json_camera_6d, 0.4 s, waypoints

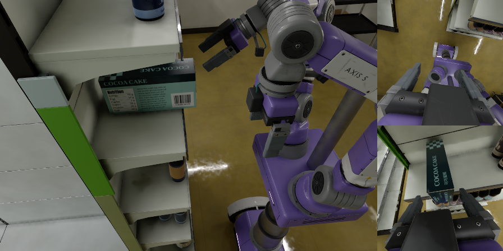R 52 -208 749, -78 48 42, -9 -73 68, 94. L 159 15 530, 3 68 74, -9 -73 67, 94. Camera 950, -3 -68 -74
{"right": {"position": [0.052, -0.208, 0.749], "rotation": [-0.625, -0.488, -0.609, -0.087, -0.732, 0.676], "gripper": 0.094}, "left": {"position": [0.159, 0.015, 0.530], "rotation": [-0.996, 0.081, -0.038, -0.086, -0.733, 0.675], "gripper": 0.094}}

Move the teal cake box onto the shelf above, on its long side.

{"right": {"position": [0.081, -0.217, 0.742], "rotation": [-0.628, -0.485, -0.608, -0.085, -0.734, 0.674], "gripper": 0.094}, "left": {"position": [0.158, 0.015, 0.531], "rotation": [-0.996, 0.080, -0.039, -0.086, -0.733, 0.674], "gripper": 0.094}}
